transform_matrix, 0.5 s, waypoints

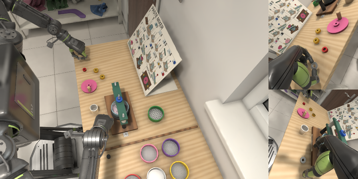R 320 -100 71, 1 2 -100, 34 94 2, 53, tips 15 -2 125, 15 90 124, 6 43 74, -9 40 66, -21 39 60. L 267 385 28, 2 -2 -100, -86 51 -3, 9, tips 17 -29 107, 18 -62 108, 6 -45 64, -10 -42 57, -22 -41 52. Base. Camera 366 -435 916, 15 51 -85, 97 -26 2
right matrix: -0.939 0.345 0.006 0.320 0.345 0.938 0.022 -0.100 0.002 0.023 -1.000 0.071; gripper: 0.053; thumb: 0.015 -0.002 0.125; index: 0.015 0.090 0.124; middle: 0.006 0.043 0.074; ring: -0.009 0.040 0.066; little: -0.021 0.039 0.060
left matrix: -0.513 -0.858 0.020 0.267 -0.858 0.513 -0.017 0.385 0.005 -0.026 -1.000 0.028; gripper: 0.009; thumb: 0.017 -0.029 0.107; index: 0.018 -0.062 0.108; middle: 0.006 -0.045 0.064; ring: -0.010 -0.042 0.057; little: -0.022 -0.041 0.052
base: 0.000 0.000 0.000

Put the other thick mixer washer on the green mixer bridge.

right matrix: -0.939 0.345 0.007 0.320 0.345 0.938 0.023 -0.100 0.002 0.024 -1.000 0.030; gripper: 0.026; thumb: 0.016 0.019 0.107; index: 0.016 0.075 0.108; middle: 0.006 0.043 0.075; ring: -0.010 0.040 0.065
left matrix: -0.599 -0.801 0.018 0.306 -0.801 0.599 -0.019 0.325 0.005 -0.025 -1.000 0.106; gripper: 0.000; thumb: 0.018 -0.032 0.105; index: 0.019 -0.058 0.106; middle: 0.006 -0.045 0.065; ring: -0.010 -0.043 0.057; little: -0.021 -0.040 0.052
